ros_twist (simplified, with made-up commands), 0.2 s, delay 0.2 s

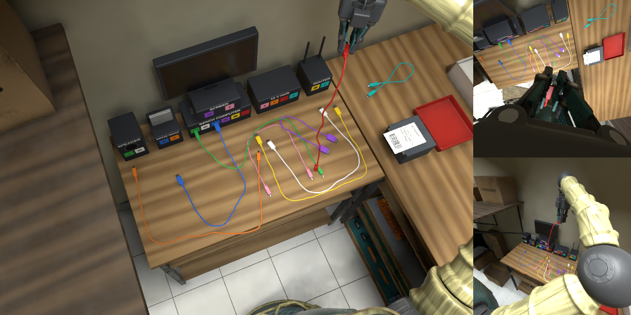R 674 -300 560, -1 1 -100, -55 -84 0, 11. Camera 206 136 1320, 36 -13 -92, -36 -93 -1

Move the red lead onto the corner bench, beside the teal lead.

twist: {linear: {x: 0.060, y: -0.234, z: 0.002}, angular: {x: 0.02, y: 0.00, z: -0.38}}
gripper: {position: 0.000}
